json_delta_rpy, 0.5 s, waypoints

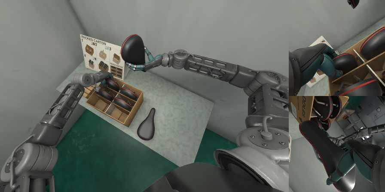R 583 -196 457, 90 41 16, -35 89 -30, 96, tips 16 -14 122, 22 109 123, 5 110 124, -12 110 121. L 654 0 238, 3 -4 -100, -53 85 -5, 35, tips 15 -20 125, 24 -71 126, 6 -70 125, -10 -40 66. Base. Head -30 68. Camera 209 -29 896, 32 -19 -93, -50 -86 0

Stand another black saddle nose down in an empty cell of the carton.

{"right": {"position": {"x": 0.5, "y": -0.3, "z": 0.7}, "grip": 0.97, "thumb": {"thumb_x": -7.0, "thumb_y": 35.0, "thumb_z": 2.0}, "index": {"index_x": -1.4, "index_y": -28.3, "index_z": 6.0}, "middle": {"middle_x": 0.2, "middle_y": -14.8, "middle_z": 1.2}, "ring": {"ring_x": 2.0, "ring_y": -19.0, "ring_z": 4.0}}, "left": {"position": {"x": 0.1, "y": -0.3, "z": 4.8}, "grip": 0.18, "thumb": {"thumb_x": 0.4, "thumb_y": -12.2, "thumb_z": -2.2}, "index": {"index_x": -0.8, "index_y": 6.8, "index_z": -1.1}, "middle": {"middle_x": 0.1, "middle_y": 5.5, "middle_z": -1.5}, "ring": {"ring_x": 0.0, "ring_y": 0.0, "ring_z": -2.0}}, "base": {"forward": 0.1, "left": 0.2, "turn_left": 0.0}, "head": {"pan": -0.2, "tilt": 0.0}}
